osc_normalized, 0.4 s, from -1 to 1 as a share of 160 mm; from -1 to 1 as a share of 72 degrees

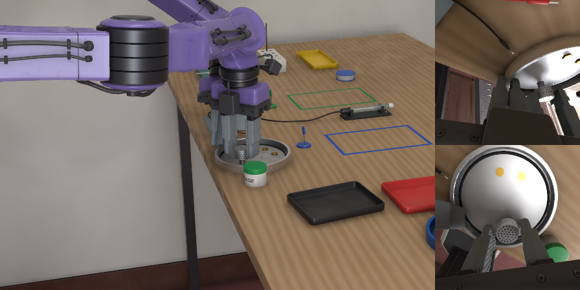R 574 -8 35, 0 0 -100, 65 -76 0, 37. L 554 66 25, -25 -50 -83, 62 -74 26, 7. Camera 240 -1170 534, 22 90 -38, 97 -26 -4

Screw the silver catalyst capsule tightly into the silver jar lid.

[0.003, 0.001, 0.001, -0.002, 0.003, 0.040, 0.21, 0.000, 0.000, 0.000, 0.000, 0.000, 0.000, 0.84]
